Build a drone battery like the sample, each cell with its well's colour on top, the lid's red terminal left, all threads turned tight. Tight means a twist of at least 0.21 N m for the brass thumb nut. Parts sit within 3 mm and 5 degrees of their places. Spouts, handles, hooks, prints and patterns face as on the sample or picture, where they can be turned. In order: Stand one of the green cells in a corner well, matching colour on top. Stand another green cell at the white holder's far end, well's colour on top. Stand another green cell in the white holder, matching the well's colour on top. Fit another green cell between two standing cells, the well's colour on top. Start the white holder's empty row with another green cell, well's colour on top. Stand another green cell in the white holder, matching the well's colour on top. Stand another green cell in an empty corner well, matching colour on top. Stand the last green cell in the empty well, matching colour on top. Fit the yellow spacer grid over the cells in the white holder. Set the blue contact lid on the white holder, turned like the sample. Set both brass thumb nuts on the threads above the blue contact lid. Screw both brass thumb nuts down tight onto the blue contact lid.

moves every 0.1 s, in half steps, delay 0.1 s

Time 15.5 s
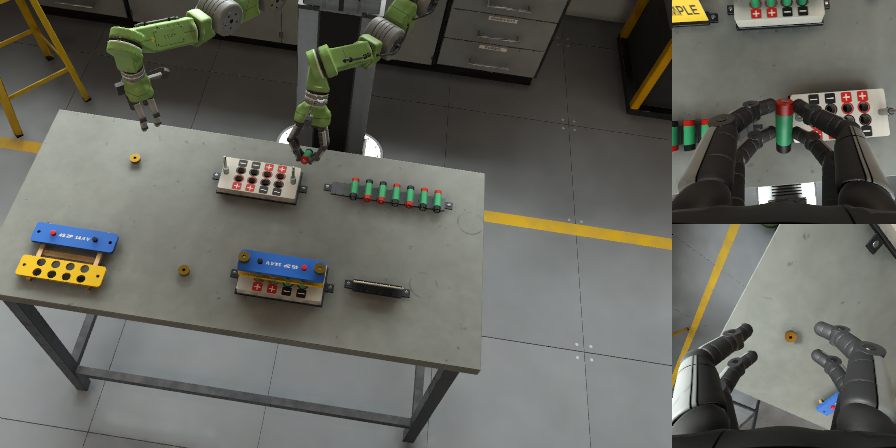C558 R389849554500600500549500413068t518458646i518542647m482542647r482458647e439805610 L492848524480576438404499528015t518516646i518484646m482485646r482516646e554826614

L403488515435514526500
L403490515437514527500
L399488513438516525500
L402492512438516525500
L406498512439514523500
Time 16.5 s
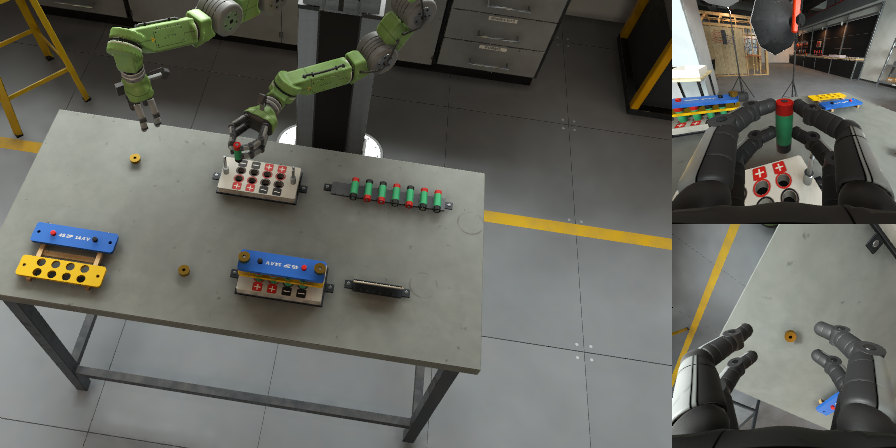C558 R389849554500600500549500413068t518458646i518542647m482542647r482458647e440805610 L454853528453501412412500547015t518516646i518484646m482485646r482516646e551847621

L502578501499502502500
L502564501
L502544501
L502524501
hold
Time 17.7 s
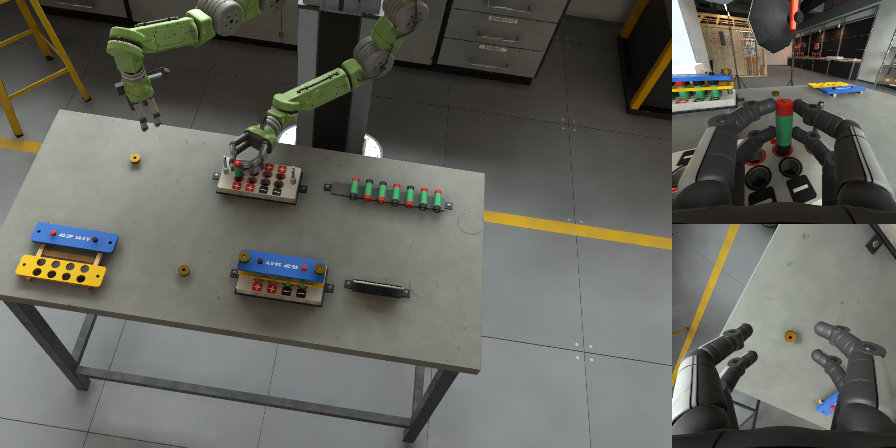C558 R389849554500600500549500413068t518458646i518542647m482542647r482458647e440805610 L454869528452500412412500548015t518516646i518484646m482485646r482516646e549849619

L502508501
L502510501
L502510501
L502510501
L502510501
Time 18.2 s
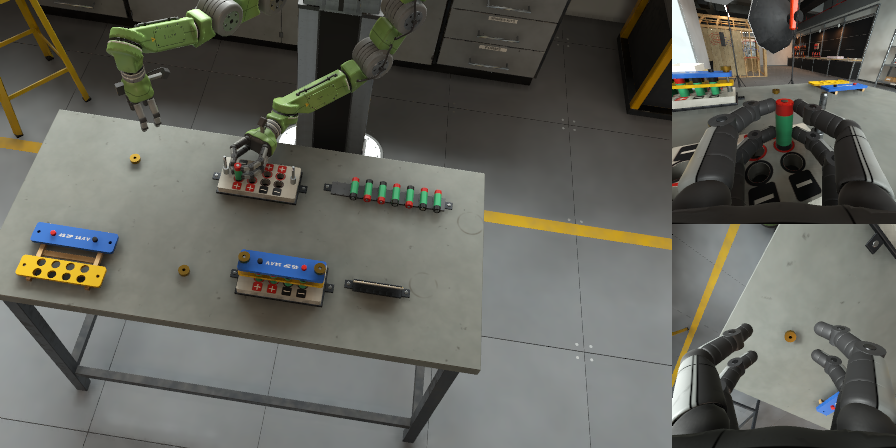C558 R389849554500600500549500413068t518458646i518542647m482542647r482458647e440805610 L454871527452500412412501548015t518516646i518484646m482485646r482516646e549849619

L503510502
L503508502
L502504501
hold
hold
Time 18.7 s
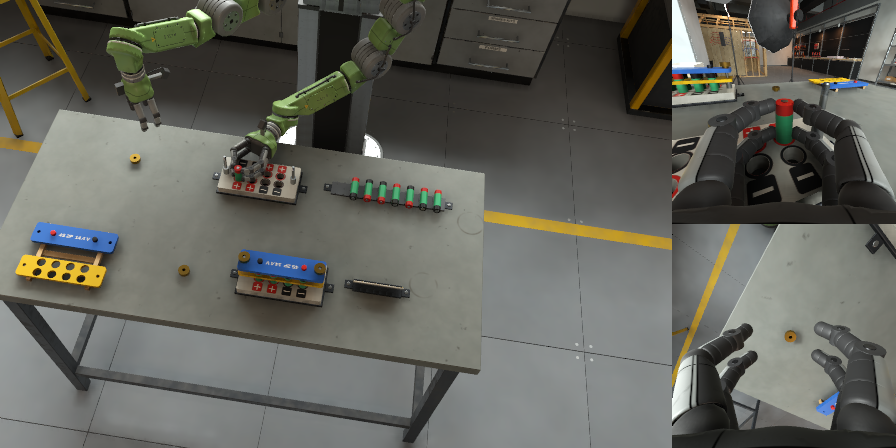C558 R389849554500600500549500413068t518458646i518542647m482542647r482458647e440805610 L454874527452500412412501548015t518516646i518484646m482485646r482516646e548849618

hold
Lt500493497i500510497m500509497r500490497
Lt501500500i500501500m500501500r500499500
Lt500501500i500499500m500499500r500501500
Lt500501500i500499500m500499500r500501500
Lt500501500i500499500m500499500r500501500
hold
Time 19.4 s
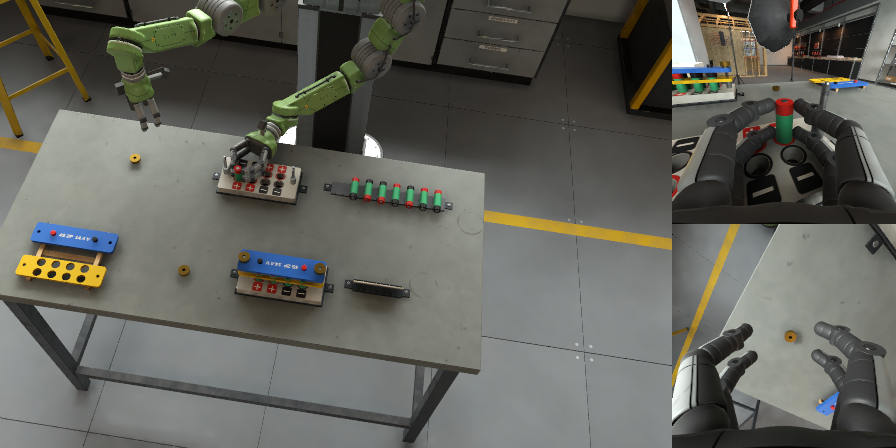C558 R389849554500600500549500413068t518458646i518542647m482542647r482458647e440805610 L454874527452500412412501548019t519518646i518482647m482483646r482518646e548849618

L504498505i500500499r500500499
L505494507r500500499
L507484513m500499499
L509466517
L511442517i500499501m500499500
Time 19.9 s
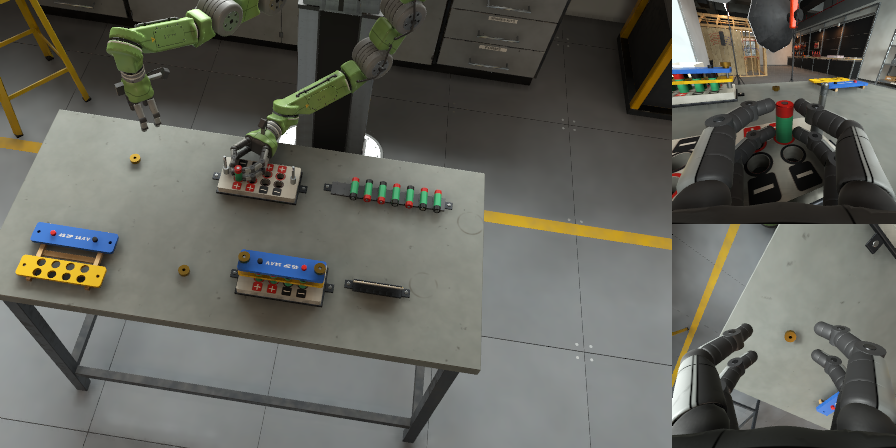C558 R389849554500600500549500413068t518458646i518542647m482542647r482458647e440805610 L455872529452500412412501548020t519518647i518482646m482482646r482518646e550849620

L512420516t500501500m500499501r500501501
L513406514502498501500i500498501m500499501
L517402511504498500500i500499500
L532414504514496496500e522486510
L555438496526492490500
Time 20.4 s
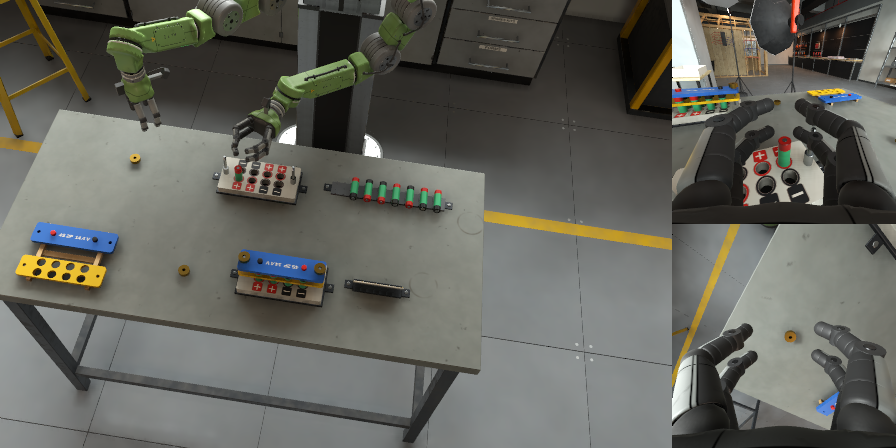C558 R389849554500600500549500413068t518458646i518542647m482542647r482458647e439805610 L458851532453503412412499547022t519519647i518481647m482481646r482520646e557847624

L578468491538490485500
L596492487550488480500
L607506484558486477500
L608512482562486475500
L611514482564486476500
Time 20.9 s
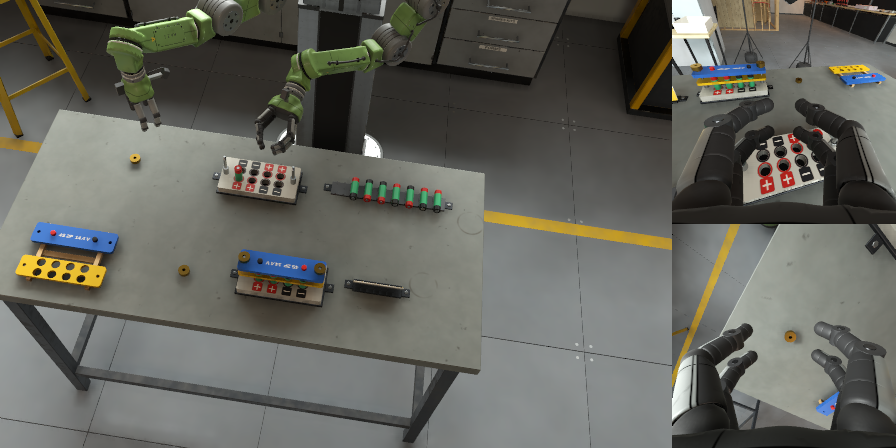C558 R389849554500600500549500413068t518458646i518542647m482542647r482458647e439805610 L481847529465544417407497537023t519519647i518481647m482481647r482519646e562838625

L612514480564484476500
L613516478562484475500
L612516475562484475500
L614516476565484474500
L616516477565484474500
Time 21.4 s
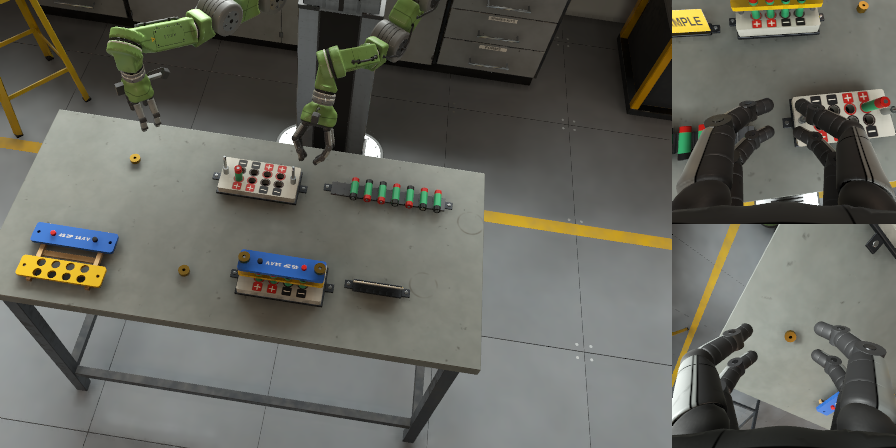C558 R389849554500600500549500413068t518458646i518542647m482542647r482458647e439805610 L509853524487586451403499525023t519519647i518480647m482481647r482519646e557826612

L608520478559484476500
L598528479554484477500
L579540485543488480500
L555556492530492487500
L531568497516496493500
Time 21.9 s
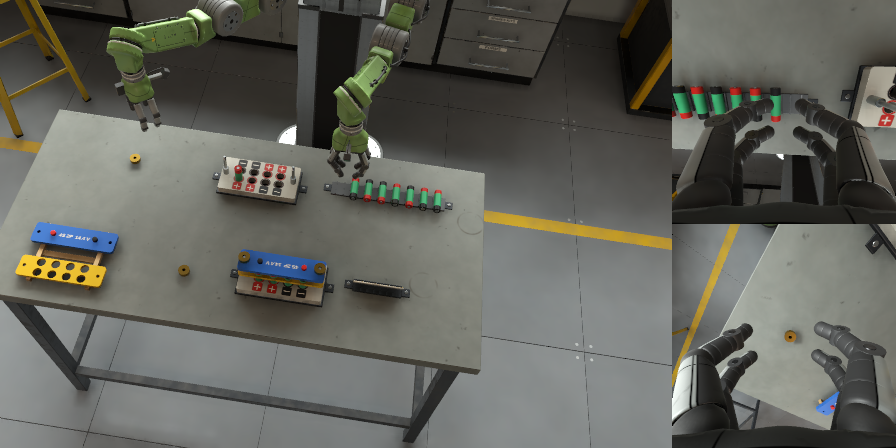C558 R389849554500600500549500413068t518458646i518542647m482542647r482458647e440805610 L532861520507600494401508515023t519519647i518480647m482481647r482519646e555814594

L513568501
L503558502
L501542503
L500522500
L502510501
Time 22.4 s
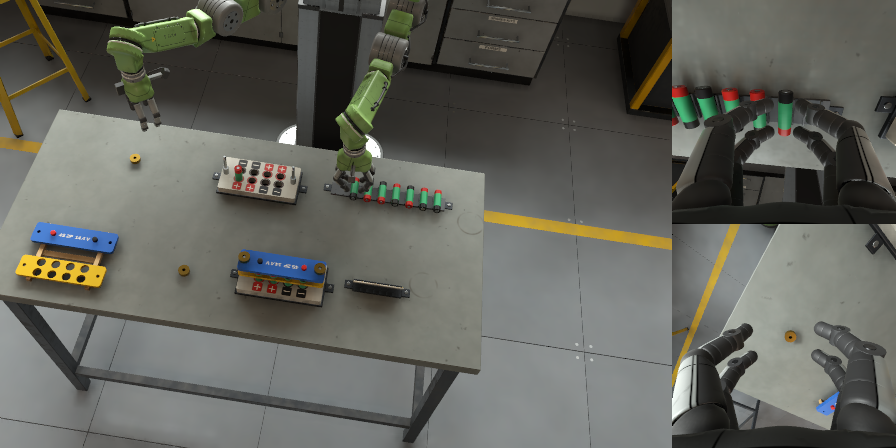C558 R389849554500600500549500413068t518458646i518542647m482542647r482458647e440805610 L535875520509600499402509515023t519519647i518480647m482481647r482519646e556820593

hold
hold
hold
L502504501
L502510501502500501500
L503518502
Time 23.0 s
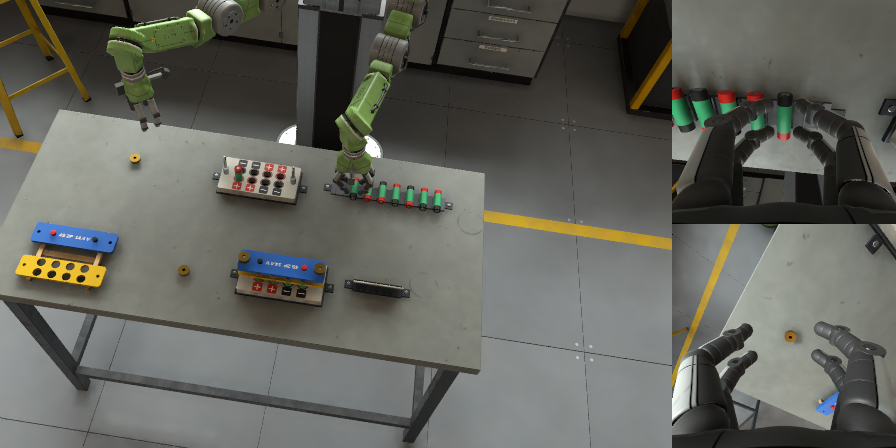C558 R389849554500600500549500413068t518458646i518542647m482542647r482458647e440805610 L535877520509600499401509514023t519519647i518480647m482481647r482519646e556821593

L504524500
L504522500499500502500
L503514502
hold
hold
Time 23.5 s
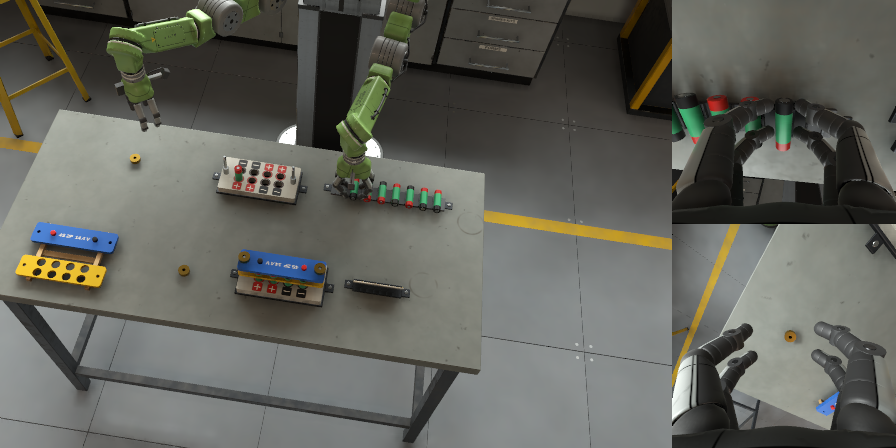C558 R389849554500600500549500413068t518458646i518542647m482542647r482458647e440805610 L535882520508600499401508515023t519519647i518481647m482481647r482519646e556823593

L502500501
hold
Lt500497500i500502500m500503500r500498500
Lt500495500i500505500m500505500r500495500
hold
Lt500499500i500501500m500501500r500499500
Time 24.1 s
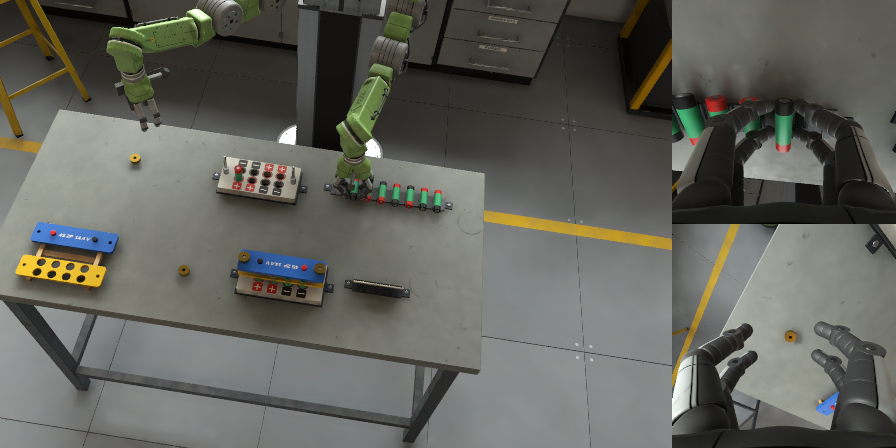C558 R389849554500600500549500413068t518458646i518542647m482542647r482458647e440805610 L535882520508600499401508515018t519517647i518482647m482483647r482518647e556823593

Lt500495498i500508497m500508497r500492497
Lt500489496i500515494m500515494r500485494
L503496502t500486494i500520491m500520491r500480491
L503488502
L502474501m500518492
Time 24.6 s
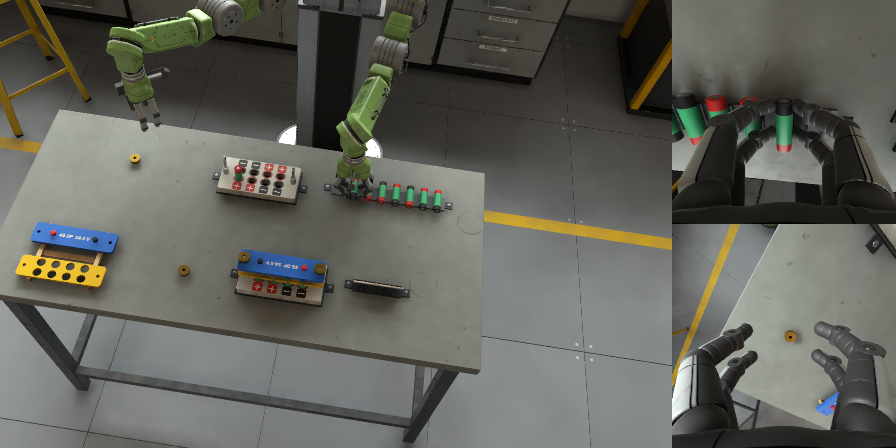C558 R389849554500600500549500413068t518458646i518542647m482542647r482458647e440805610 L535881520508600499401508515015t519515646i518484646m482485646r482516646e556822593

L502450501
L501428503
L501410503
L498404503498500499500
L486410504487498499500
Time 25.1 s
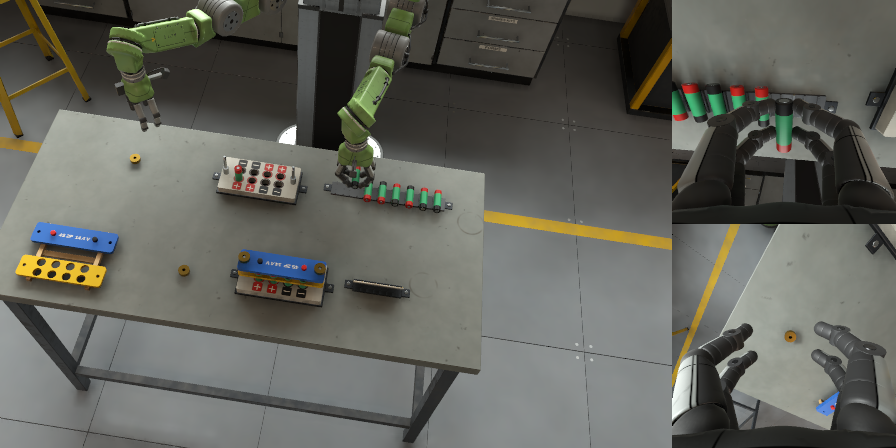C558 R389849554500600500549500413068t518458646i518542647m482542647r482458647e440805610 L535863520508600498401508515015t519515646i518484646m482485646r482516646e556814593

L473426508475496500500
L453448510461494501500
L439466512448492499500
L429480513438492500500
L424484513436492501500
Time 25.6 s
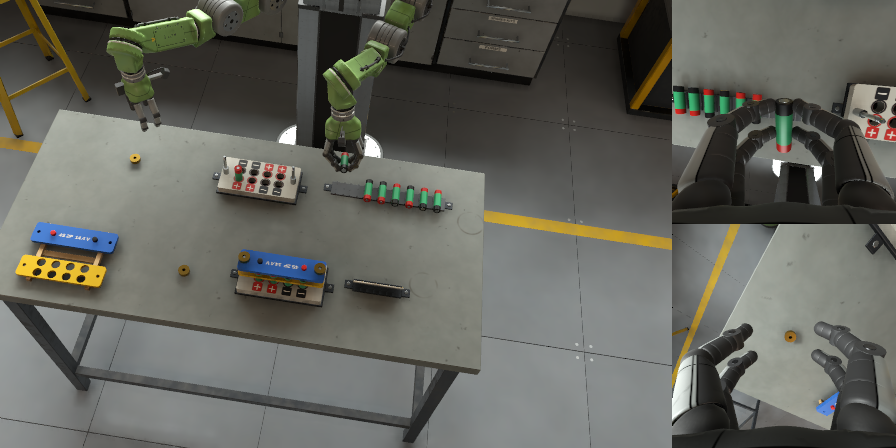C558 R389849554500600500549500413068t518458646i518542647m482542647r482458647e439805610 L522850521510592462401513505015t519515646i518484646m482485646r482516646e554820606

L424488513435492503500
L422488512433492502500
L423488510433492502500
L423488510433492502500
L423488510433492502500
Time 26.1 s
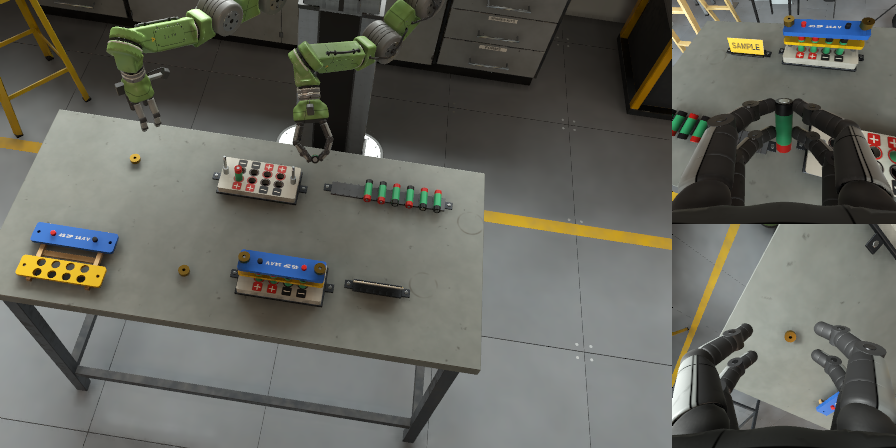C558 R389849554500600500549500413068t518458646i518542647m482542647r482458647e439805610 L502846522514556418401511491015t519515646i518484646m482485646r482516646e552833618

L423492510433492502500
L426496509436492503500
L432504508442492502500
L447520505453494502500
L466540504467498502500
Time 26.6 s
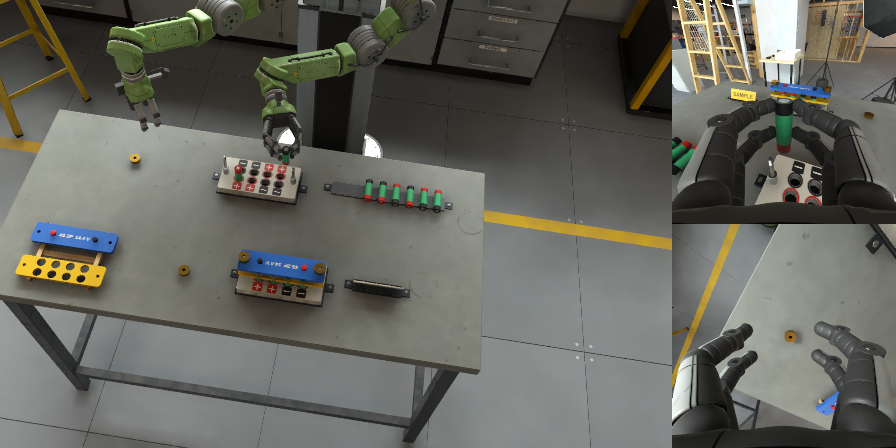C558 R389849554500600500549500413068t518458646i518542647m482542647r482458647e440805610 L484845523520508402402502480015t519515646i518484646m482485646r482516646e541838617

L485564503483500502500
L496578503493500501500
L503580504
L503570502
L503550502
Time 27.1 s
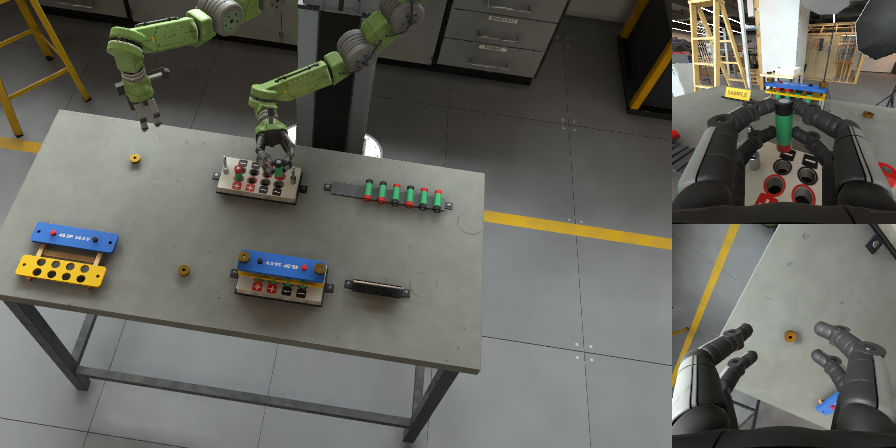C558 R389849554500600500549500413068t518458646i518542647m482542647r482458647e440805610 L481863523521499402402500479015t519515646i518484646m482485646r482516646e535840615

L502532501
L503514502
hold
L503498502
hold
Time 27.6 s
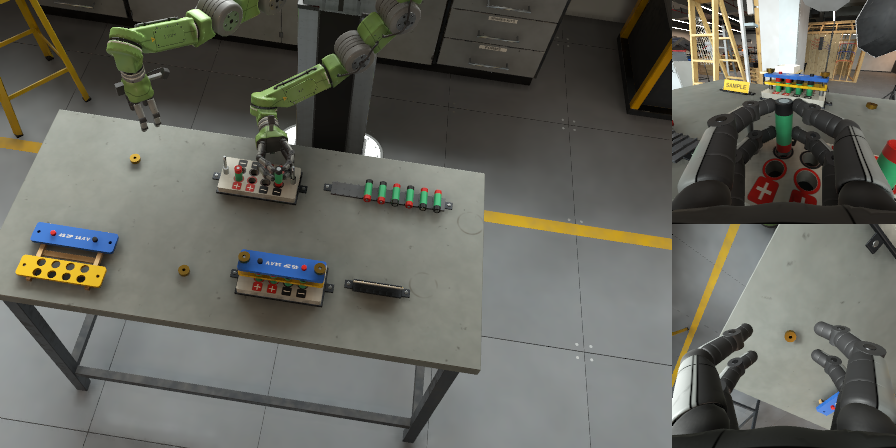C558 R389849554500600500549500413068t518458646i518542647m482542647r482458647e440805610 L481868523520500402402500480015t519515646i518484646m482485646r482516646e534840615

hold
L501502503
L501506503501500498500
L503508504
L503510502
L502510501
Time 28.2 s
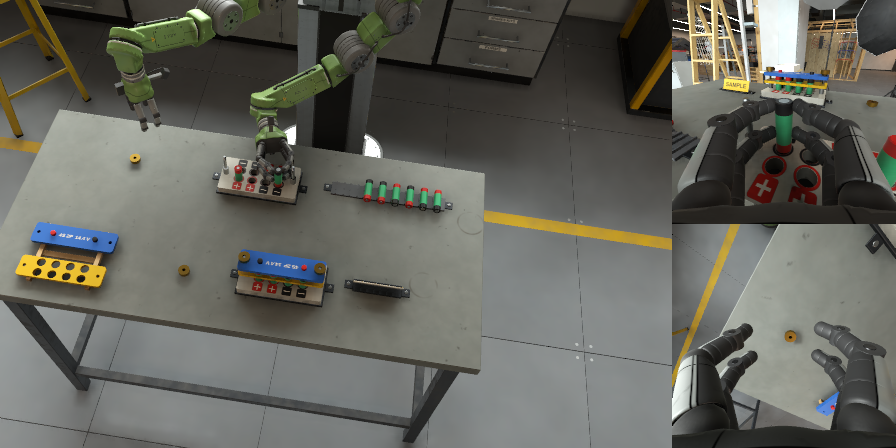C558 R389849554500600500549500413068t518458646i518542647m482542647r482458647e440805610 L481869524520500402402501480015t519515646i518484646m482485646r482516646e534840614

L502510501
L501510503
L503510504
L502510501
L502508501
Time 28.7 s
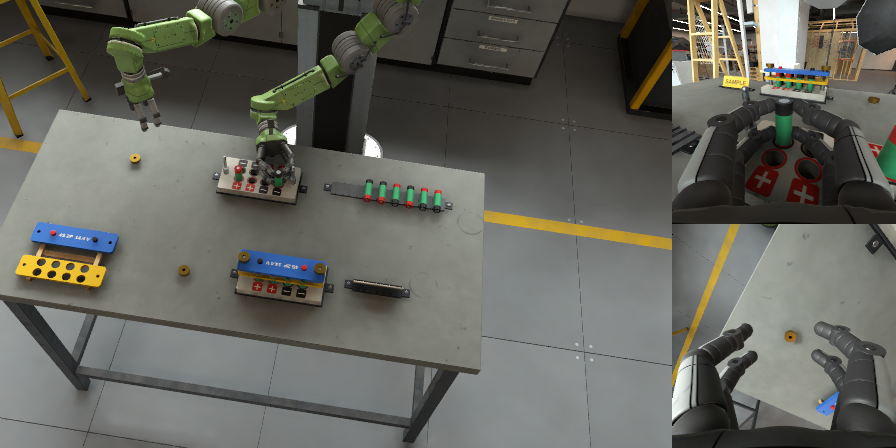C558 R389849554500600500549500413068t518458646i518542647m482542647r482458647e440805610 L481873524520500402402501480015t519515646i518484646m482485646r482516646e532840614

L502504501
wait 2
Lt500488495i500515494m500515494r500484494
Lt500495498i500507498m500506498r500493498
Lt500501500i500499500m500499500r500501500
Lt500501500
Lt500502500i500499500m500499500r500502500
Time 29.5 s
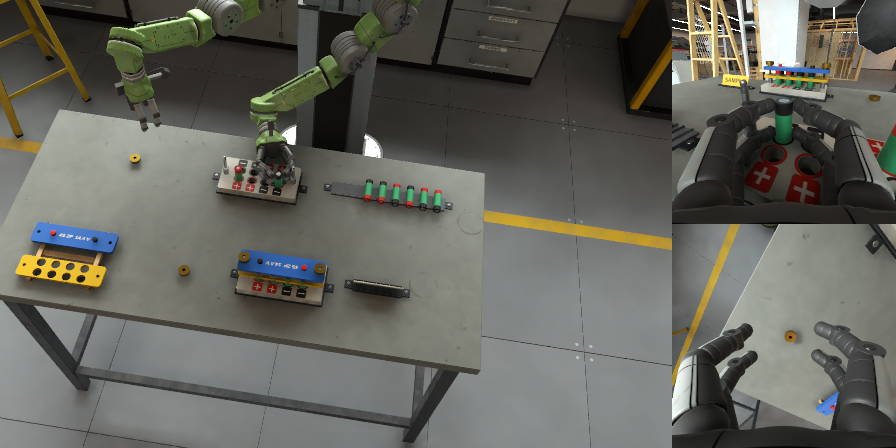C558 R389849554500600500549500413068t518458646i518542647m482542647r482458647e440805610 L481874523520500402402501480019t519517647i518482646m482483646r482518646e532840614

Li500499500m500499500
Lt500501500r500501500
hold
Lr500499500
L502498505t500501500m500499500r500500499
L501494510r500501500
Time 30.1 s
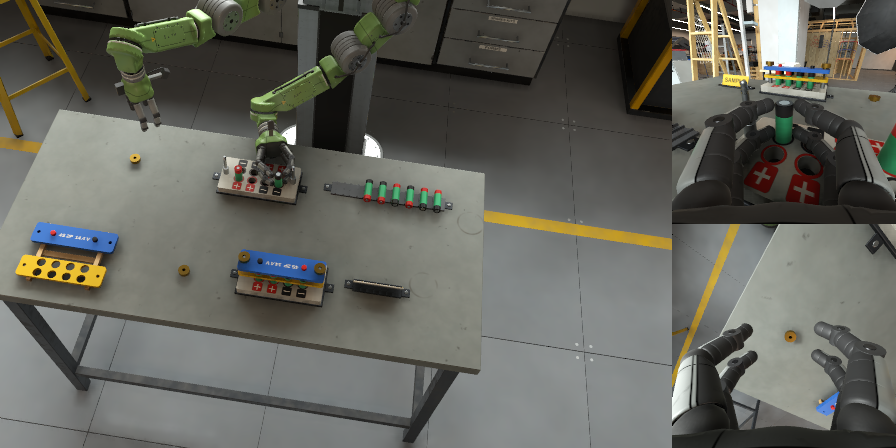C558 R389849554500600500549500413068t518458646i518542647m482542647r482458647e440805610 L481873524520500402402501480021t519519647i518481646m482482646r482518646e532840614

L501478514r500501500
L499460518i500499500m500499500
L498438520498500499500
L499418518
L504406514502500501500
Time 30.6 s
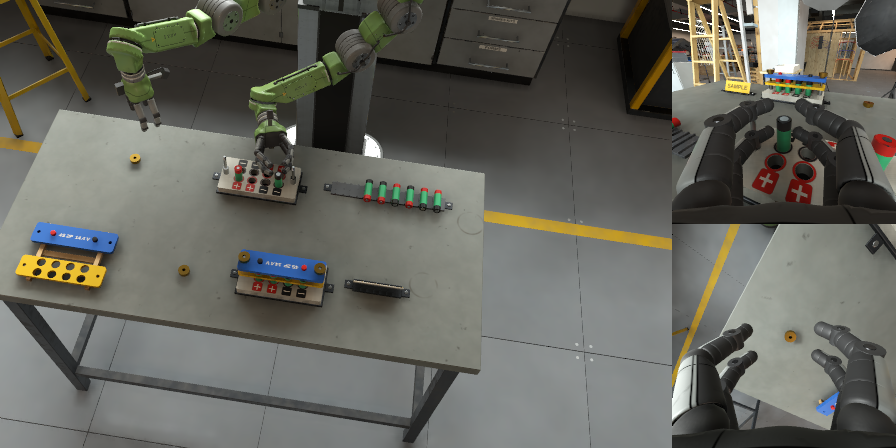C558 R389849554500600500549500413068t518458646i518542647m482542647r482458647e440805610 L480862528520500402402501480023t519519647i518481647m482481647r482519646e537840617

L510404510506502501500
L528422504516502500500
L549446498530502499500
L571474491546504500500
L586494486556506499500
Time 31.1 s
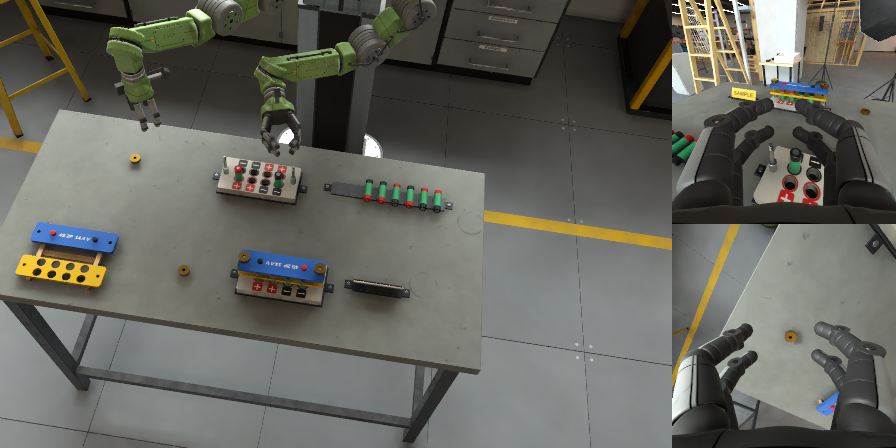C558 R389849554500600500549500413068t518458646i518542647m482542647r482458647e440805610 L489846528518521404402505483023t519519647i518480647m482480647r482519646e548838621

L596508484562508500500
L596512484564508499500
L596512484566508500500
L595512482567508498500
L596514480567508498500
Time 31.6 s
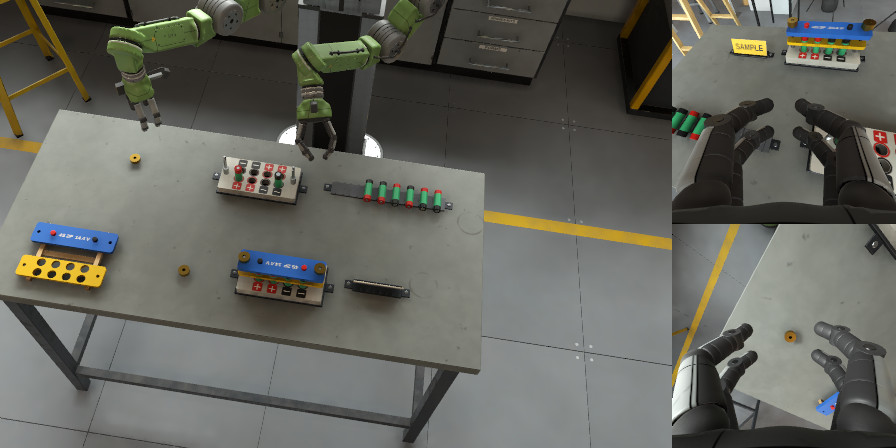C558 R389849554500600500549500413068t518458646i518542647m482542647r482458647e439805610 L513850524511570429401512495023t519519647i518480647m482480647r482519646e558832619

L596516480567508498500
L596516480566508500500
L596514480564508499500
L589520483560508499500
L577530485554508498500
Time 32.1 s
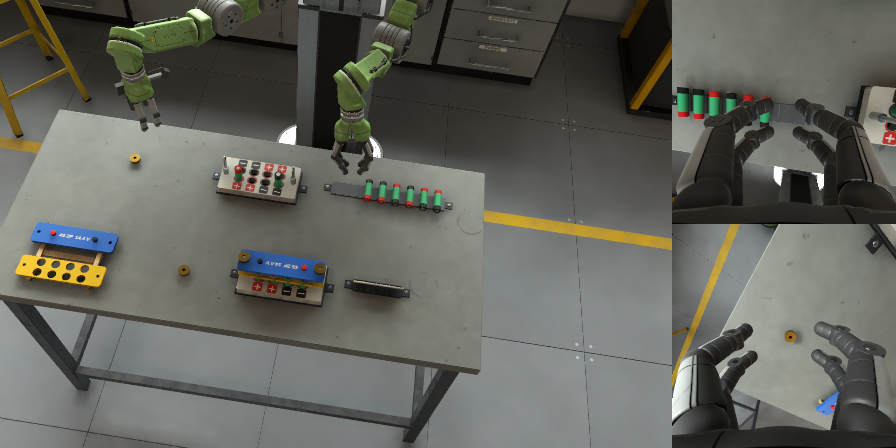C558 R389849554500600500549500413068t518458646i518542647m482542647r482458647e439805610 L536856520508597477401511510023t519519647i518480647m482480647r482519646e558819602

L558546491539506499500
L538560494526504498500e505490462
L519568499513502501500e504510481
L506566501
L502554505
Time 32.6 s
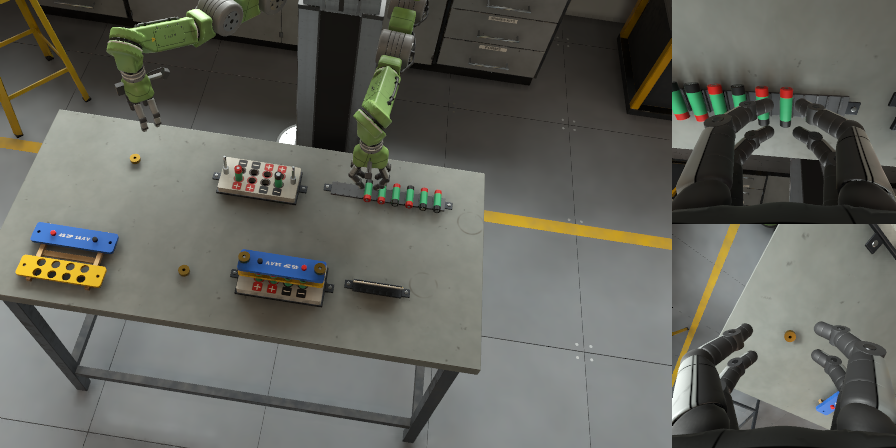C558 R389849554500600500549500413068t518458646i518542647m482542647r482458647e440806610 L545871518508600499401508515023t519519647i518480647m482480647r482519646e559817593

L501534503498500499500
L502518501
hold
hold
L501498503
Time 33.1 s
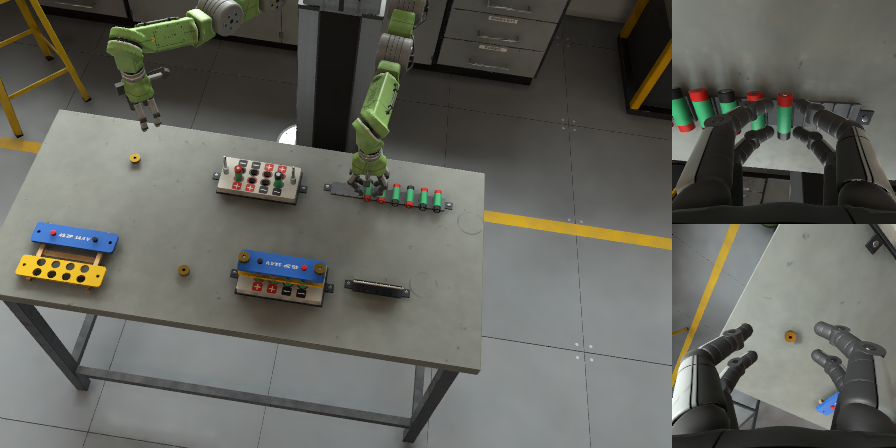C558 R389849554500600500549500413068t518458646i518542647m482542647r482458647e440805610 L545876518508600499401508515023t519519647i518480647m482480647r482519646e559820594

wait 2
L502502501
L502506501
L501514503
L503518504500498500500
L503520502
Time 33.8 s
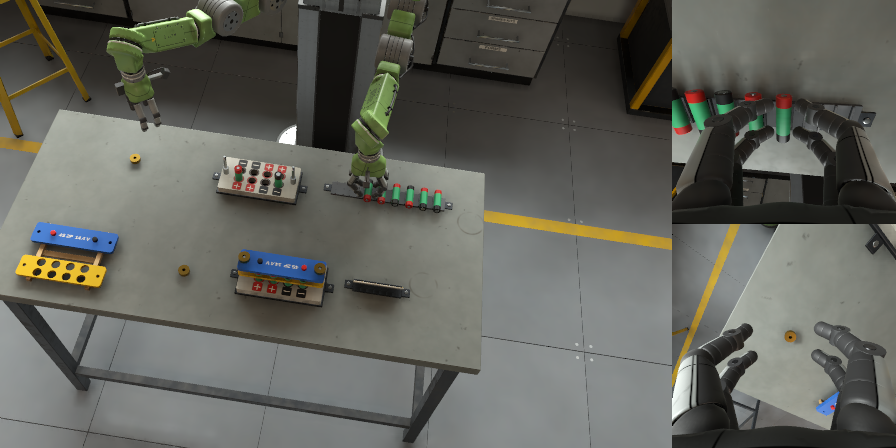C558 R389849554500600500549500413068t518458646i518542647m482542647r482458647e440805610 L545879519508600499401509514023t519519647i518480647m482480647r482519646e559821594

L504518500
L503516502
L503510502
hold
hold
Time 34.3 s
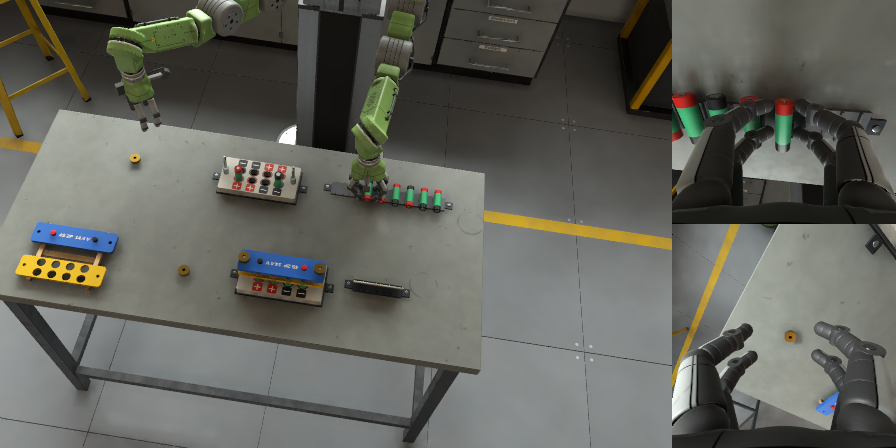C558 R389849554500600500549500413068t518458646i518542647m482542647r482458647e440805610 L545882518509600499401509514022t519519647i518481646m482481646r482519646e560823594

hold
Lt500495500i500504500m500505500r500496500
hold
Lt500495500i500505500m500505500
Lt500497499i500504499m500503499r500497499
Lt500492496i500511495m500511495r500490496
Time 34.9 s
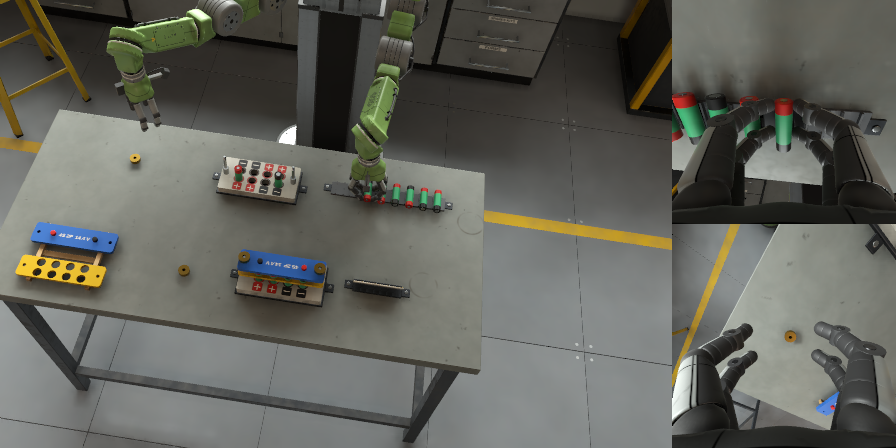C558 R389849554500600500549500413068t518458646i518542647m482542647r482458647e439805610 L545882518508600499401509514018t519516647i518483647m482483647r482517647e560823594

Lt500487494i500518492m500518492r500482493
L502494501t500486494i500520492m500519492r500481492
L502482501i500519492
L501462503
L501438503
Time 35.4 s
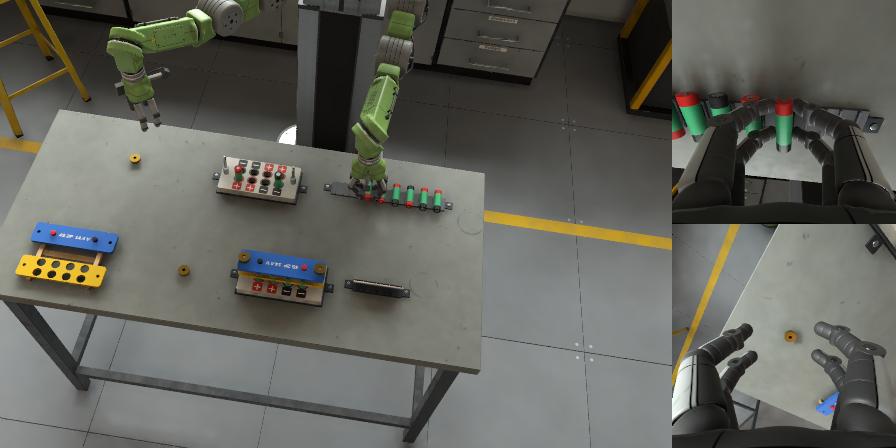C558 R389849554500600500549500413068t518458646i518542647m482542647r482458647e440805610 L545878518508600499401508514015t519515646i518484646m482485646r482516646e560821594

L501416503
L500402500498500499500
L489404503493502501500
L469416506484504505500
L443438512470506509500
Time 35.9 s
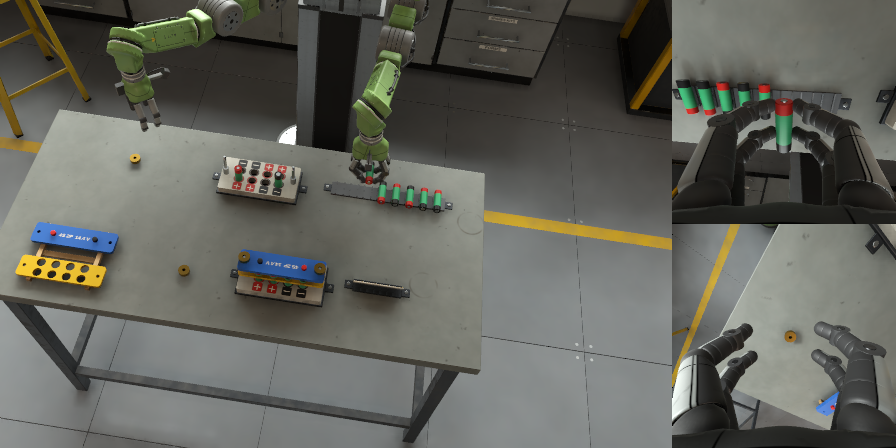C558 R389849554500600500549500413068t518458646i518542647m482542647r482458647e440805610 L542856519507599493401508515015t519515646i518484646m482485646r482516646e559813596

L419458514456506514500
L398474519445508517500
L390482521439510519500
L386486519436510520500
L385488518436510520500
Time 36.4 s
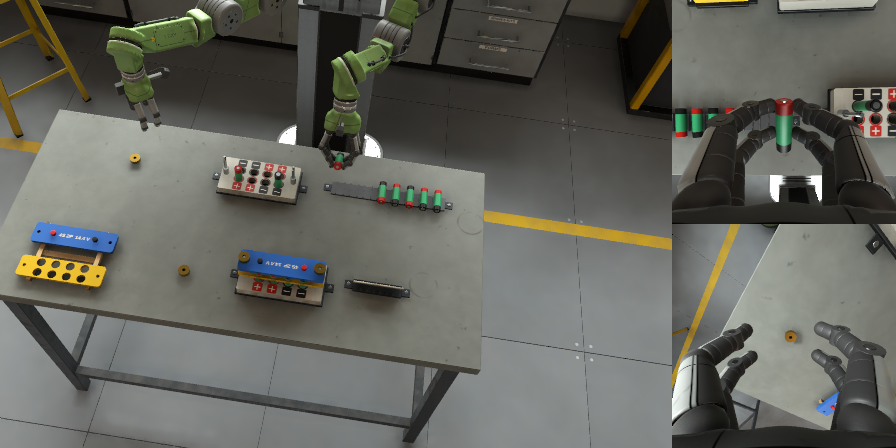C558 R389849554500600500549500413068t518458646i518542647m482542647r482458647e439805610 L513848522490582443402502520015t519515646i518484646m482485646r482516646e559827614

L384488516436510521500
L384488516436512521500
L384488516436512521500
L384490516436510521500
L387494515436510520500
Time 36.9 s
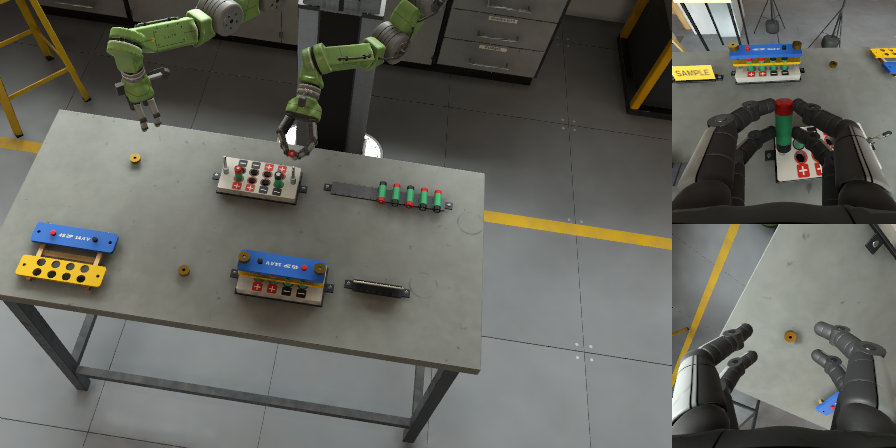C558 R389849554500600500549500413068t518458646i518542647m482542647r482458647e439805610 L486844524475542413404499527015t519515646i518484646m482485646r482516646e560839624

L389500514437512518500
L406514512448512515500
L429534509462508511500
L458556506476506507500
L481574505486504504500
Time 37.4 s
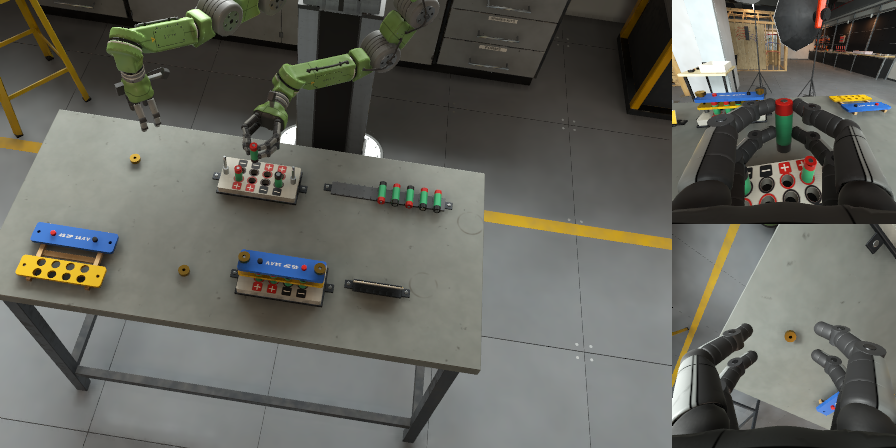C558 R389849554500600500549500413068t518458646i518542647m482542647r482458647e440805610 L464849526466502406406500534015t519515646i518484646m482485646r482516646e553846622

L496582503
L502576501
L503560502
L503542502
L502522501
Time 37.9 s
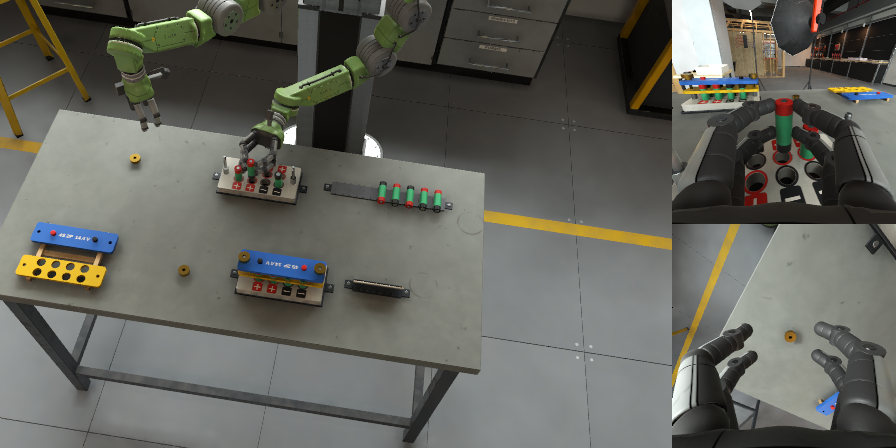C558 R389849554500600500549500413068t518458646i518542647m482542647r482458647e440805610 L463866527465500406406500535015t519515646i518484646m482485646r482516646e551849621

hold
hold
hold
hold
L503502502
L504506500
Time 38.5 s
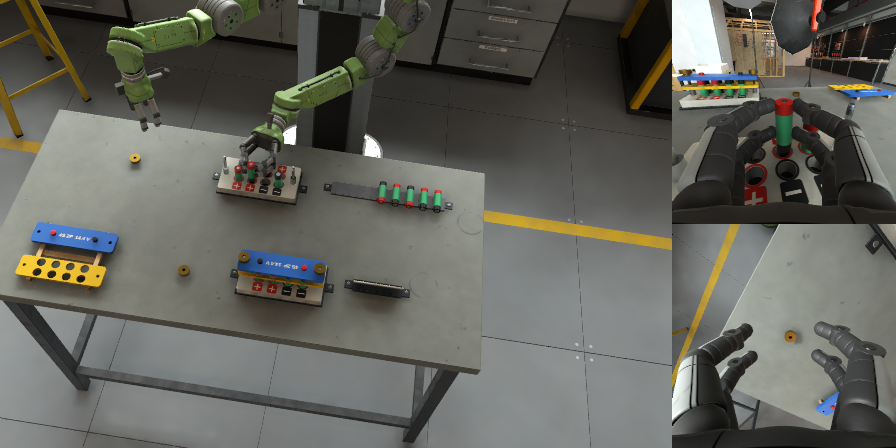C558 R389849554500600500549500413068t518458646i518542647m482542647r482458647e440805610 L463868526465500406406500535015t519515646i518484646m482485646r482516646e551849621

L503510499
L502510501
L502510501
L503510502
L503510502
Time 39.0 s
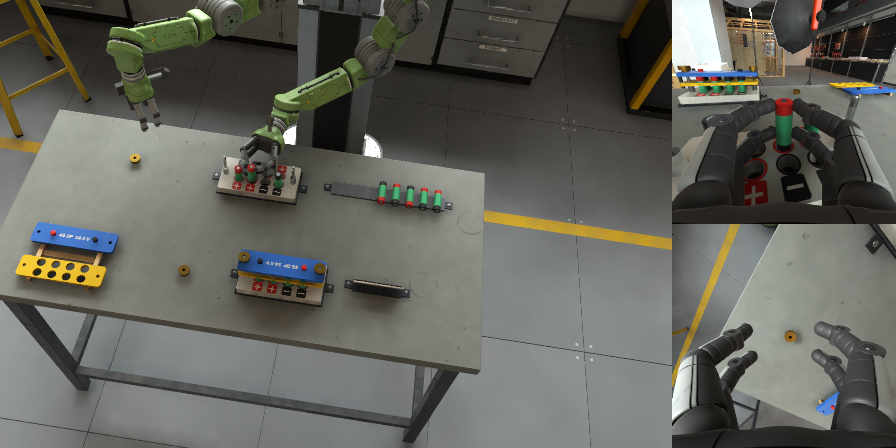C558 R389849554500600500549500413068t518458646i518542647m482542647r482458647e440805610 L463871526465500406406500535015t519515646i518484646m482485646r482516646e550849620

L503510502
L502508501498500499500
L502510501
L501506503500500500500
hold
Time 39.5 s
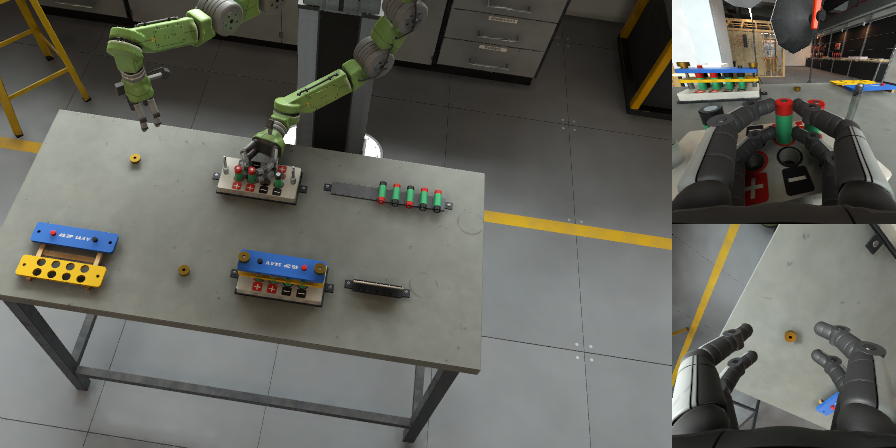C558 R389849554500600500549500413068t518458646i518542647m482542647r482458647e440805610 L463874526465500406406501535015t519515646i518484646m482485646r482516646e550849620

hold
Lt499487495i500518493m500517494
Lt500494498i500509497m500508497r500491497
Lt501500500i500500501m500501500r500500501
Lt500501500i500499500m500499500r500501500
Lt500502500i500499500m500499500r500502500
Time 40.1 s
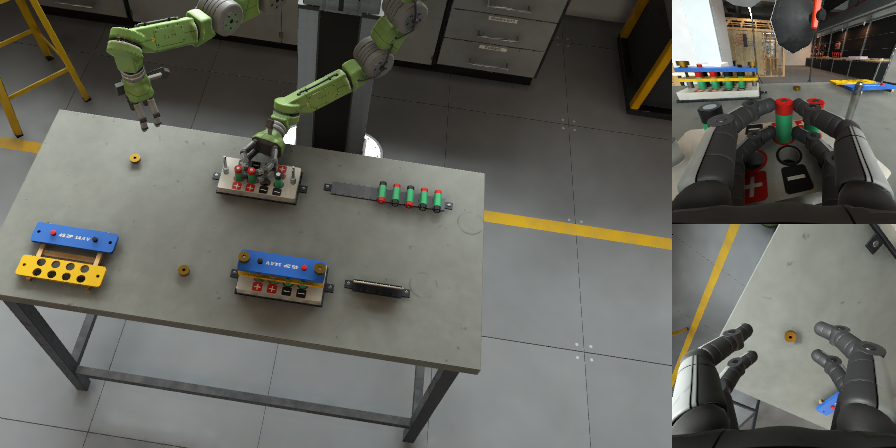C558 R389849554500600500549500413068t518458646i518542647m482542647r482458647e440805610 L463874526465500406406501535018t519517647i518482647m482483647r482517647e550849620

Li500499499m500499499
hold
hold
hold
L503498502
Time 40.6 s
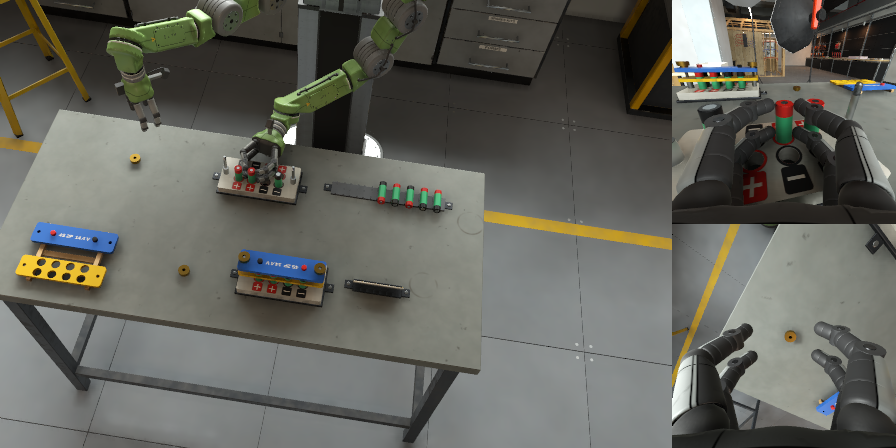C558 R389849554500600500549500413068t518458646i518542647m482542647r482458647e440805610 L463873526465500406406501535020t519518647i518481646m482482646r482519646e550849620

L505496507
L507484513
L506466517
L508446518t500501500m500499501
L509424517i500499500r500501500
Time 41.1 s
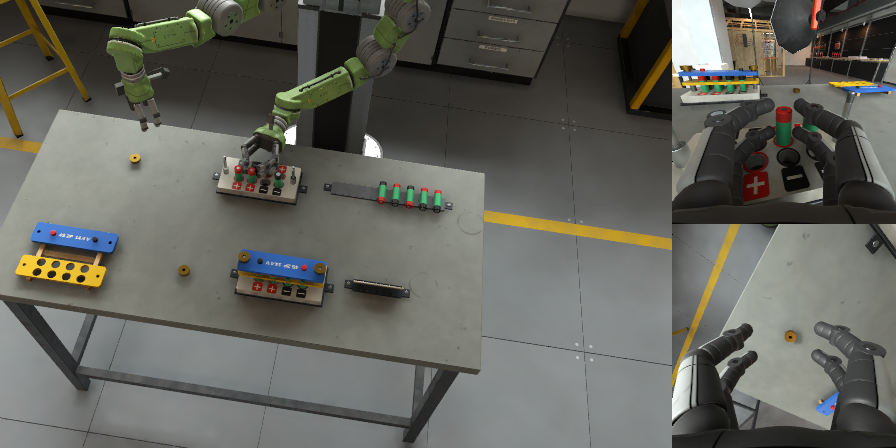C558 R389849554500600500549500413068t518458646i518542647m482542647r482458647e440805610 L464868529465500406406501535021t519518647i518481646m482482646r482518646e553849622

L513408514t500501500m500499501
L515402510503498499500m500499500
L532414504510496499500
L557434497519492499500
L587464491528488499500
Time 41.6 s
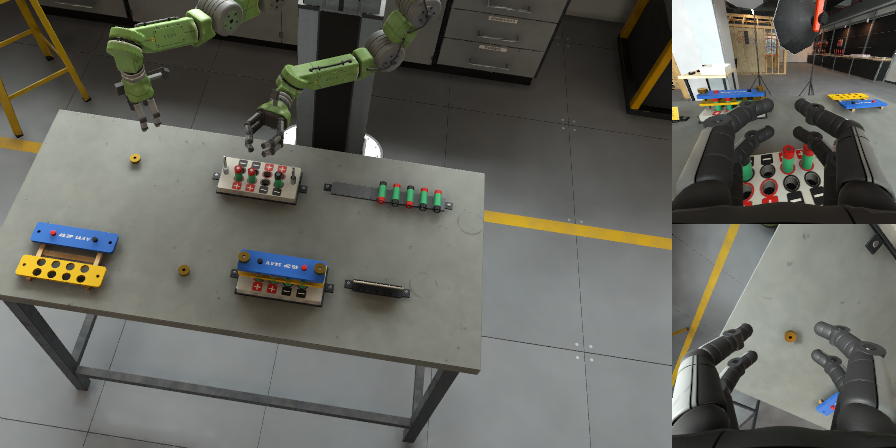C558 R389849554500600500549500413068t518458646i518542647m482542647r482458647e439805610 L471847531468507406405499532022t519519647i518481646m482480646r482519646e560846626

L611486486536484497500
L624502482543482497500
L631506479545482497500
L631508479545482497500
L632510480546482496500
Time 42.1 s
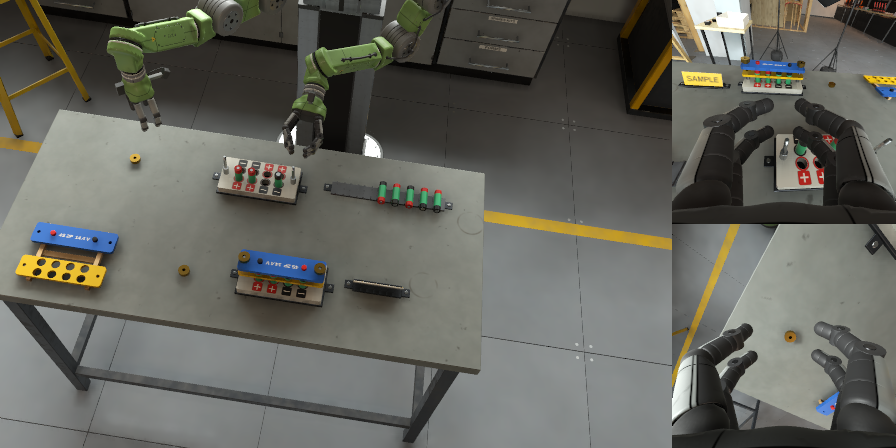C558 R389849554500600500549500413068t518458646i518542647m482542647r482458647e439805610 L502847526481541411402492517022t519519647i518481646m482480646r482519646e570841631

L631510479549482495500
L634510476549484495500
L634510476547488494500
L634512476547494494500
L635510475547502494500
